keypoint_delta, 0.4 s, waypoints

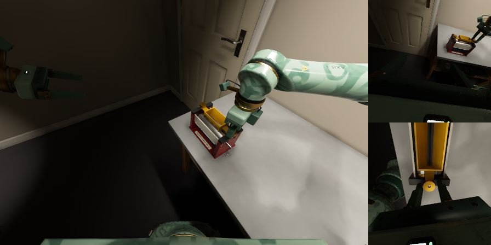R 171 345 253, 1 100 -1, 69 0 73, 36. L -353 236 360, 77 44 46, 52 0 -86, 110. Base. Head 0 50. Camera 486, 0 77 64, 100 0 0

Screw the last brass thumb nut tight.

R500500500551500486449501514 L500500500 B500500500 E500500
